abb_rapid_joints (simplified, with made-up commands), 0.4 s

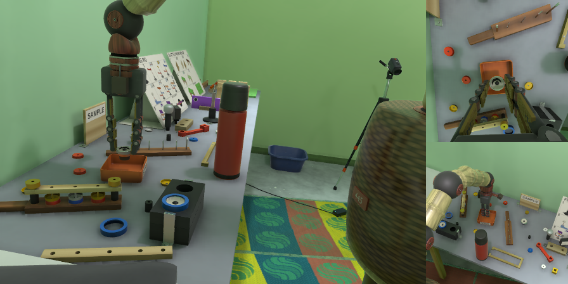R joints 13 48 18 71 0 43 -102, 716 -157 81, 0 0 -100, -100 1 0, 38. Torso joints 183. Camera 542 586 350, -5 -95 -32, -100 2 8
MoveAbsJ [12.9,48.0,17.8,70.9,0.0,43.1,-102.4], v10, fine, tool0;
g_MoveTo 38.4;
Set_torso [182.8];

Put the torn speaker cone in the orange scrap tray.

MoveAbsJ [13.0,51.0,18.6,69.3,0.0,40.9,-102.4], v100, fine, tool0;
g_MoveTo 36.0;
